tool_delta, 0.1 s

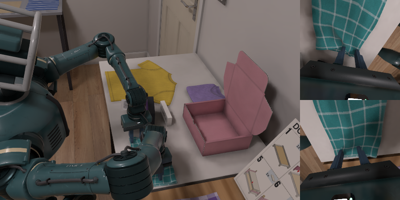R 36 817 608, 1 100 -1, 95 0 31, 42. L -28 816 797, 1 100 0, -95 1 -32, 29. Base. Camera 830, 2 61 79, 100 -3 0

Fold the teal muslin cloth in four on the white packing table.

R500499488501500499501 L500500488498500500499
